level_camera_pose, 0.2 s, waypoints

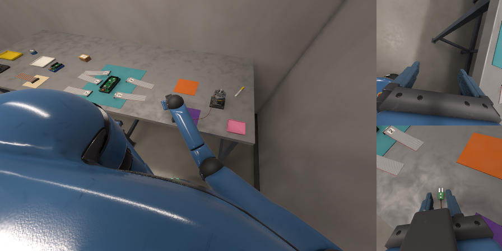R -120 582 519, -28 72 64, 92 0 40, 35. L -404 634 344, -32 87 38, 16 -35 92, 94. Camera 1458, 0 85 53, 100 0 0
R470646380472572564592500540035 L399658336468587538516465592094

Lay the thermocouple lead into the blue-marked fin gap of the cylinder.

L399659336
